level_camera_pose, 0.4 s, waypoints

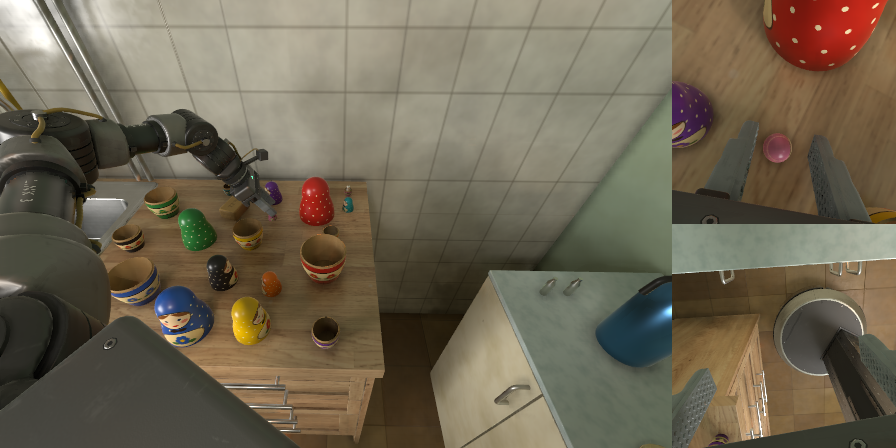R 363 264 55, 0 100 0, 14 0 -99, 110. L -187 519 632, 49 86 12, 24 0 -97, 40. Base. Head 31 43. Camera 566, 0 68 73, 100 0 0
R591566264500600500514500401110 L453630408549586512524500403040 B500500500 E500500

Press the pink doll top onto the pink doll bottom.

L453634408549586512524500403000
